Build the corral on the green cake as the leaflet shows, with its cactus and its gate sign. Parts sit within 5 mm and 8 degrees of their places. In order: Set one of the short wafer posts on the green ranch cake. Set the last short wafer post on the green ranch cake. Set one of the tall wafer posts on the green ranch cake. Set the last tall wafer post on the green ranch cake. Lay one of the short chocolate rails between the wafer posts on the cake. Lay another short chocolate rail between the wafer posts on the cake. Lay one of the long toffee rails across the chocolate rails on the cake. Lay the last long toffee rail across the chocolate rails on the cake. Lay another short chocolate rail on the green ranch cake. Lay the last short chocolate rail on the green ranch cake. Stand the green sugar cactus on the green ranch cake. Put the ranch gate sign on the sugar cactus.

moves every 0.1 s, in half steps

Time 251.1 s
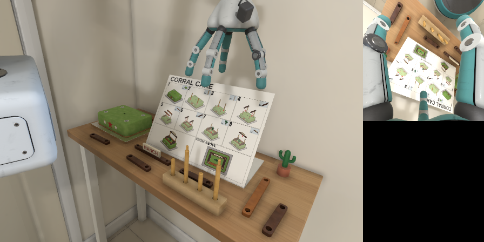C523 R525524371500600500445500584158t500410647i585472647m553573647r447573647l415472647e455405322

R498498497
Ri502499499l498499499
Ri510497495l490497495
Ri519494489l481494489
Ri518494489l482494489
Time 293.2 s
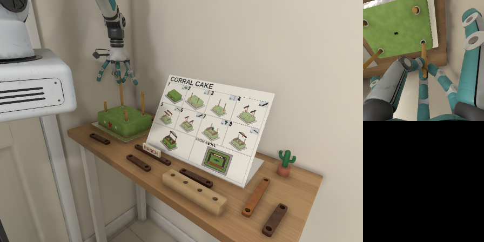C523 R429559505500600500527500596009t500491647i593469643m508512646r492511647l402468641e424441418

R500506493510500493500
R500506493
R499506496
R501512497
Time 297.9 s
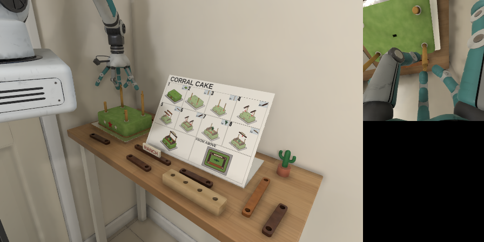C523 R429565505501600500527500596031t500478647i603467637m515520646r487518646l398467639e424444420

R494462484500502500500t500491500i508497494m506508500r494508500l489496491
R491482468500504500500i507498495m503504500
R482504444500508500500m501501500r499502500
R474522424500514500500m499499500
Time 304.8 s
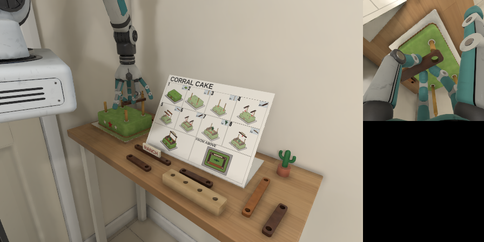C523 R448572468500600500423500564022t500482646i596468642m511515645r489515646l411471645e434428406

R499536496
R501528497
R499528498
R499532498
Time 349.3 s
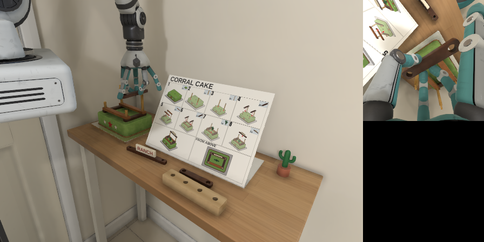C523 R458557455500600500424501565022t500481646i599468640m511515645r489515645l411471645e436416391

R475496571
R478500575501498502500
R480504575
R487508557500498500500
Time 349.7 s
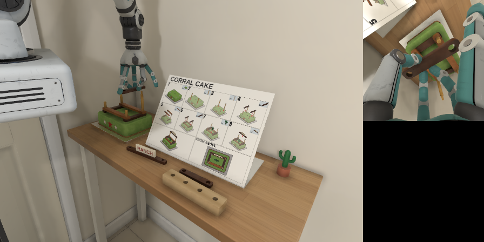C523 R453558471500600500423500564022t500481646i599468640m511515645r489515645l411471645e435422400

R493510533
R499506513
hold
hold
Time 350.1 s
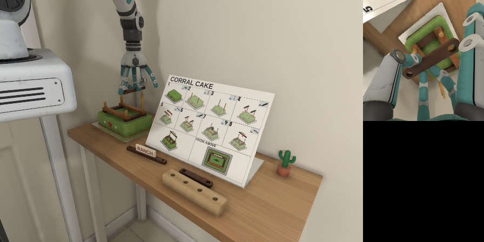C523 R453559474500600500423500564022t500481646i599468640m511515645r489515645l411471645e435425403

Rm498491496r503492496
R499498498
hold
R499498496
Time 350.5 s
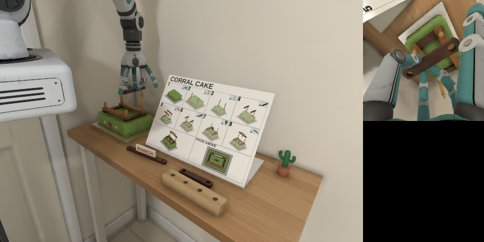C523 R453559474500600500423500564022t500481646i599468640m511515645r489515645l411471645e435425403

hold
hold
hold
R501500497499500503500
R502502499498500504500
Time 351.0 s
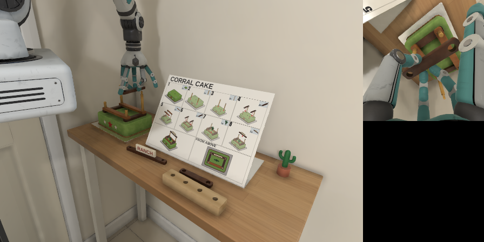C523 R453559474499600500423500564022t500481646i599468640m511515645r489515645l411471645e435425403

R503512498
R501522497
R499526496
R499522496500502500500
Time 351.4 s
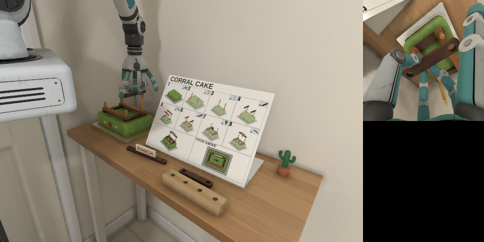C523 R453564474498600499423500564022t500481646i599468640m511515645r489515645l411471645e436428406

R499526496
R498534497
R499538498
R501540497
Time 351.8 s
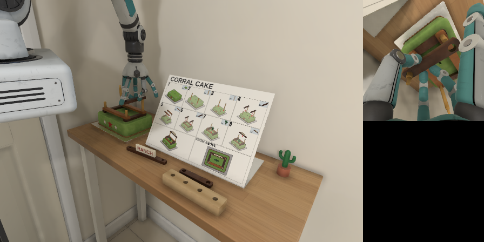C523 R453570474498600498424500565022t500481646i599468640m511515645r489515645l411471645e437432409

R501534497m497492496r502491497
R501528497
R498526497
R498528497
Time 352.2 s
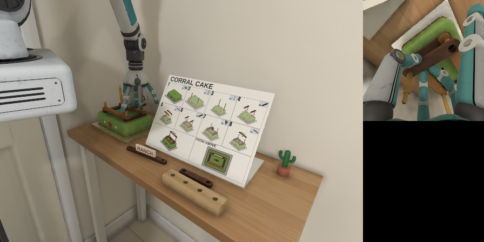C523 R453578474498600498424500565022t500481646i599468640m511515645r489515646l411471645e438436413

R499526498
R501522497
R501512497
hold
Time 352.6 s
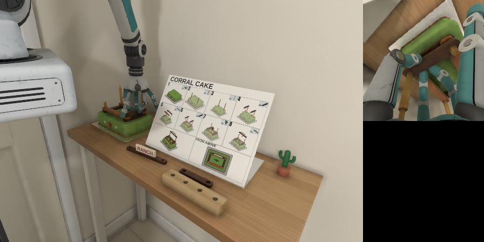C523 R453584474498600498424500565022t500481646i599468640m511515645r489515646l411471645e438440415

hold
hold
R499498498t500506497m499496498r501495498
R499500498t500501500m500499500r500499500
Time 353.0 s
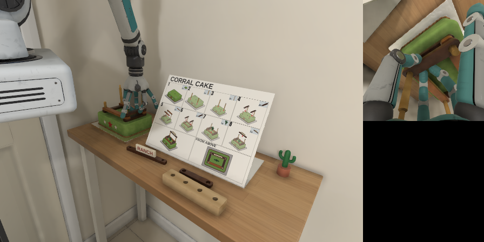C523 R453584474498600499424500565022t500481646i599468640m511515645r489515646l411471645e438440415

Rt500499500m500501500r500501500
Rm501501500r499501500
Rt500499500
R501496497t500499500m501501500r499501500
R501490497t500495500i501500499m503504500r496504500l498500499
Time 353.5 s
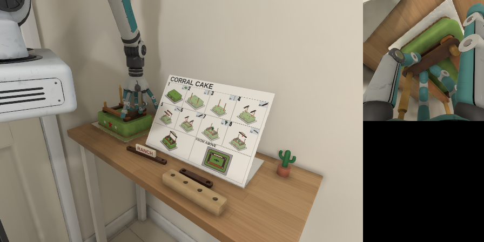C523 R453584474498600499424500565026t500479646i599468640m512517646r488517646l411471645e438440415

R498482497t500491500i506498495m506507501r494508500l488496493
R498472497t500491500i509497493m505507501r494508500l485495491
R496458498i509497493l485495490
R494438499m502503500l488496491
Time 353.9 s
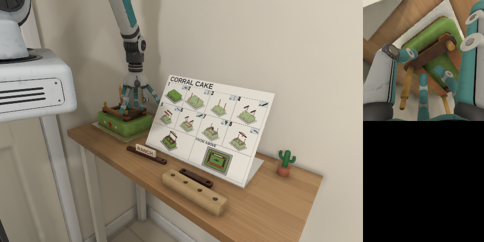C523 R453578474498600499424500565045t500469646i604466637m517524646r482525646l397466637e438436413

R493424497500498500500i508497493l491497493
R498420497l494498495
R502426496i507498494
R505444497498502501500i503499497
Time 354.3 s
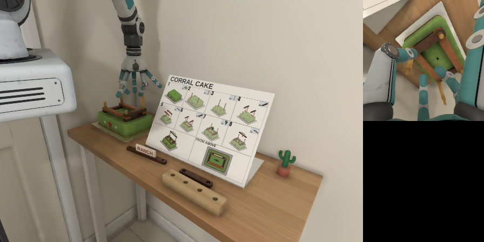C523 R452564474498600499423499564047t500469646i611464631m518525646r482526646l388463630e435427405

R505464497
R503482498
Ri502499498
Ri503499497
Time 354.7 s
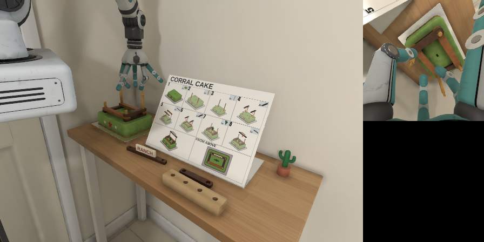C523 R453557474498600498424500565047t500469646i611464631m518525646r482526646l387463629e435425403

hold
R498498494t500501500i501500499m499499500r501499500
R497500481502502499500t500504500m497496500r503496500
R496500464502506499500t500508500m495494500r505493500
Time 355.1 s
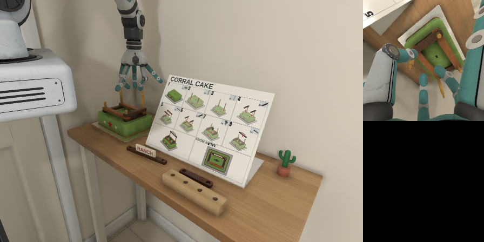C523 R453558472498600499424500565042t500471646i611464631m517523646r483524646l387463629e435424402

R497500442500510500500t500510500m494492500r506492500
R500502423500512500500t500511500m493491500r506491500
R502506420500514500500t500502499m499498499r501498499
R507508423500516500500t500506497i500500499m496495497r504495497l502501502
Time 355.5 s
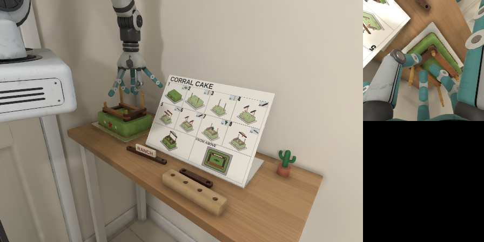C523 R453559457498600499431499573024t500480646i611464631m511516646r488516646l387463629e435419395

R517512428500516500500t500502500i502499498m499498500r501498500l500500499
R526516430499516498500r502498501l499500499
R539524429499518498500m500500501r500500501
R551532425500520500500t500503498i501500499m498497498r502497498l501500501
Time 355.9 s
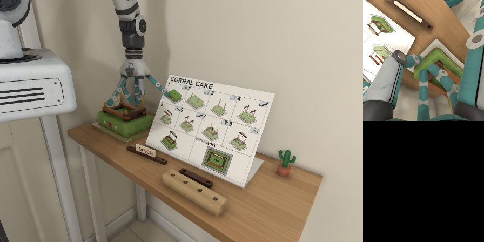C523 R458563444499600499440500580019t500483646i611464631m510514646r490514646l387463629e438416390

R565542421500522500500t500500501i501500499m500499500r500499500l501500500
R573548418501522497500t500501500m499499500r501499500
R577550418501520497500t500505498i499500500m497496498r503496498l503501503
R578550415499520498500t500500501i502499498m500500501r500500501l498500499
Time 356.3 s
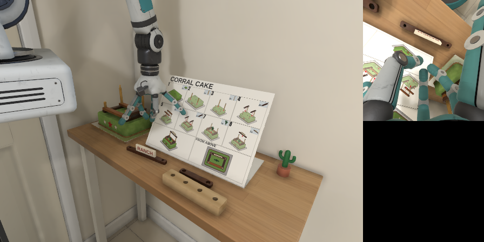C523 R474573427499600500453500588014t500485645i610464632m509512645r491512645l389464630e450419389

R578550415499522498500t500501500m499499500r501499500l499500500
R579552416501522497500t500505498i501500499m498497498r502497498l504501503
R577552418501520497500t500499501i504499497m501501501r499501501l500500499
R577552418501520497500
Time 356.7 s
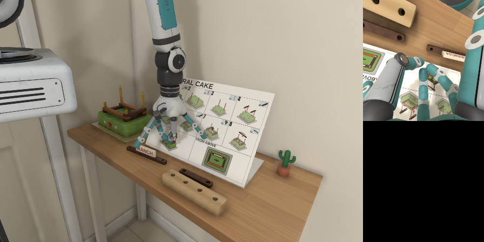C523 R493586407499600500470499595011t500487646i610464632m508511645r492511645l390464631e466426385

R580552418501522497500
R580552421499520498500l499499499
R571548429499518498500t500499500l500500501
R557544441499516498500
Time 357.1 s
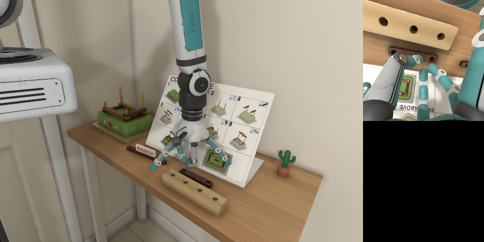C523 R508596392499600500483500599015t500484647i613463629m509513647r491513647l387463629e482436378

R538536460501510497500l500500501
R519528478
R506514491499502498500
Rl498500498
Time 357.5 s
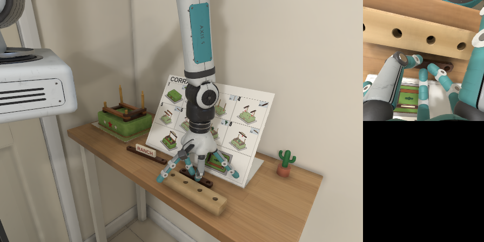C523 R513602386500600500488500599016t500484647i613463629m510513647r491513647l389464631e488442375

R499498498l498499498
hold
R499500498
R500506500l499500499
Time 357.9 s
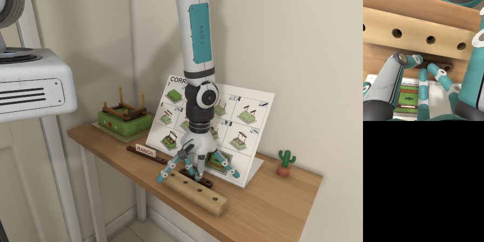C523 R513603386501600500488500599016t500484647i613463629m510513647r491513647l387463629e488442375

R501512502
R503510501
R503504501
R502500503l498499498
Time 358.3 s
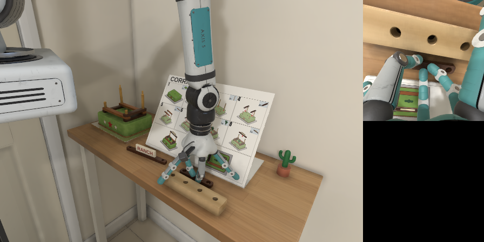C523 R514604387501600500488500599015t500484647i613463629m510512647r491512647l389464631e489444375

R507500510
R511500512
R511500512m500501500r500501500
R506494506m500502500
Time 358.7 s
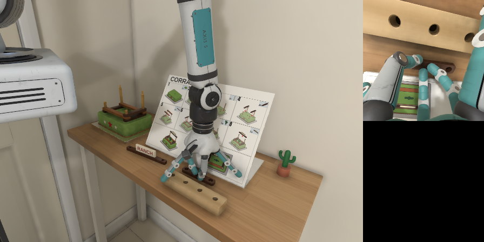C523 R516605390501600500488500599015t500484647i613463629m510512646r491512646l387463629e489444377

R500488500
R499488498m500501500
hold
Rm500499500
hold
Rt500498500m501501500r499501500
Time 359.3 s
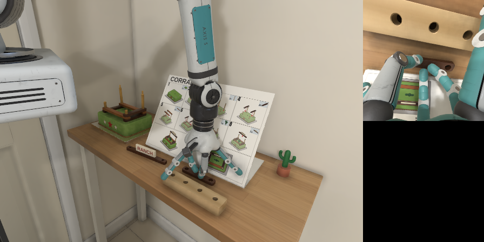C523 R516603390501600500488500599016t500484647i613463629m510513646r491513647l387463629e488443376

R499492498501506502500t500494500m503504500r497504500
R502486499501514502500t500491500m505507500r495507500
R502488499500530500500t500491500m506508500r494508500
R503494501500546500500
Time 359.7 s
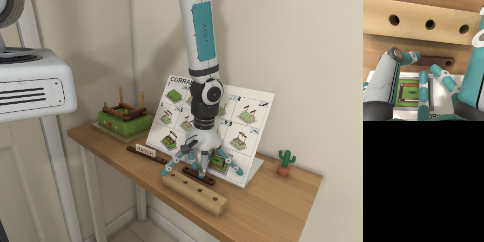C523 R516601390500600500500500600031t500475647i613463629m514519646r487519646l387463629e487442376

R504500502500562500500
R504502502500570500500
R504502502500566500500
R504502502500554500500
